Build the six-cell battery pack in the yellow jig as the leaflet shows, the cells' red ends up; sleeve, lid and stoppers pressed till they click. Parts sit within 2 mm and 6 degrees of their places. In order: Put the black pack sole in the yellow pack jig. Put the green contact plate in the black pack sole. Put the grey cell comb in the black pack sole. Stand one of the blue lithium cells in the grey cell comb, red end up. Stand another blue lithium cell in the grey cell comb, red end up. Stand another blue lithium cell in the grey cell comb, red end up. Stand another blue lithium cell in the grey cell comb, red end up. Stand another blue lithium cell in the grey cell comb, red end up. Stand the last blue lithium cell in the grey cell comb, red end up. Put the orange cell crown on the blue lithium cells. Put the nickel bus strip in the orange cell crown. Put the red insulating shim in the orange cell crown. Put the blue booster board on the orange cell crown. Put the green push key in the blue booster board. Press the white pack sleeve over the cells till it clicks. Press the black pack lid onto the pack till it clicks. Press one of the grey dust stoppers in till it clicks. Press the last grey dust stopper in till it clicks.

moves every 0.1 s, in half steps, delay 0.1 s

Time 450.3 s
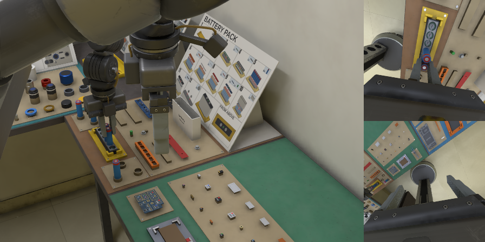C534 R490606404500600500511500401110e502522345 L443704540500600500589500545023e421589578

L500500500
hold
L500490500
L500482497
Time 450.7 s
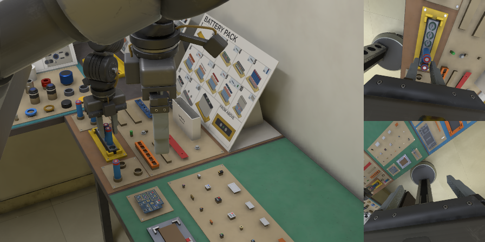C534 R490606404500600500511500401110e502522345 L443704540500600500589500545029e421589578

L502468496
L503460490
L506466474
L512482455
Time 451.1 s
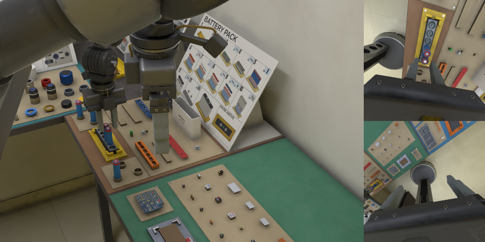C534 R490606404500600500511500401110e502522345 L444697538500600500589500545029e420586579

L519494430e565526481
L526500413
L527502400
L526502398
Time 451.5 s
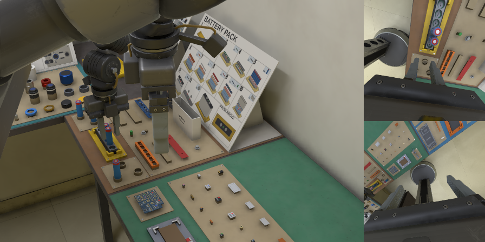C534 R491606404500600500511500401110e502522345 L448697522500600500589500545029e435593574

L523502408
L520506425
L515520448
L508532470
